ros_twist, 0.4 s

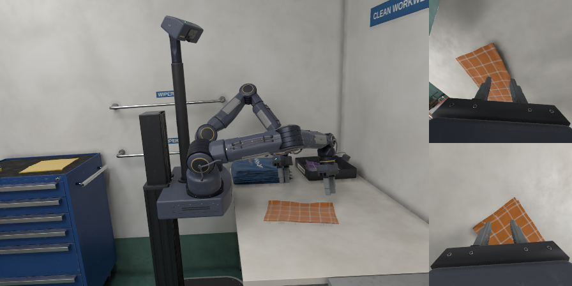R 609 -91 901, 2 -29 -96, -69 -70 20, 42. L 440 48 911, 2 -36 -93, 69 68 -25, 41. Base. Camera 145 -1274 1420, -3 98 -22, 100 1 -7

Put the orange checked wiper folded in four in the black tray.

right_twist: {linear: {x: 0.000, y: -0.071, z: 0.003}, angular: {x: 0.31, y: -0.18, z: -0.56}}
right_gripper: {position: 0.042}
left_twist: {linear: {x: 0.105, y: 0.006, z: 0.005}, angular: {x: 0.24, y: -0.19, z: -0.55}}
left_gripper: {position: 0.044}
cmd_vel: {linear: {x: 0.000, y: 0.000}, angular: {z: 0.000}}
